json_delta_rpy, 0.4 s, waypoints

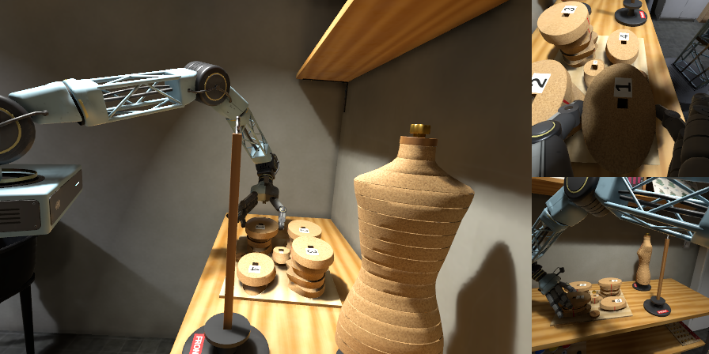R 739 187 96, -31 -64 -70, -90 43 0, 113, tips 0 -71 176, 30 118 163, 0 65 179, -30 116 165. Camera 329 -734 449, 40 90 -17, 92 -40 7

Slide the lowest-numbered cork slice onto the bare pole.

{"arm": {"position": {"x": 0.0, "y": -0.8, "z": 7.8}, "grip": 0.64, "thumb": {"thumb_x": 0.0, "thumb_y": 26.5, "thumb_z": 0.1}, "index": {"index_x": 0.0, "index_y": -12.8, "index_z": 8.3}, "middle": {"middle_x": 0.0, "middle_y": -39.9, "middle_z": -3.6}, "ring": {"ring_x": 0.0, "ring_y": -5.9, "ring_z": 4.2}}}
